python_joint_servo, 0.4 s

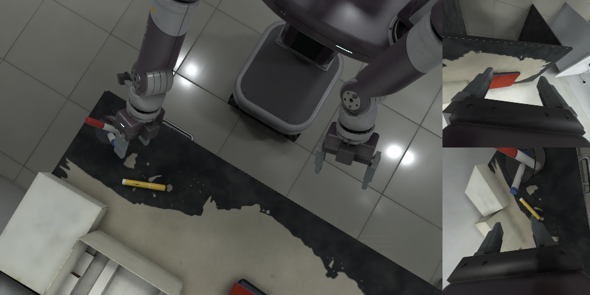R joints 6 20 39 83 -63 0 -14, 595 -241 195, 60 -6 -79, -75 31 -59, 59. L joints -17 0 34 126 80 -32 -66, 407 206 225, 51 39 -77, -16 92 35, 94. Torso joints 684. Camera 559 -17 1004, -8 -5 -100, -52 86 0
right.servo_j([0.097, 0.350, 0.689, 1.450, -1.093, -0.002, -0.243])
right.gripper.move(0.059)
left.servo_j([-0.289, -0.001, 0.586, 2.205, 1.397, -0.551, -1.146])
left.gripper.move(0.094)
torso.move(0.684)

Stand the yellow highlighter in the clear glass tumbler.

right.servo_j([-0.175, 0.538, 0.795, 1.090, -1.273, 0.452, -0.412])
left.servo_j([-0.288, -0.002, 0.587, 2.204, 1.395, -0.550, -1.146])
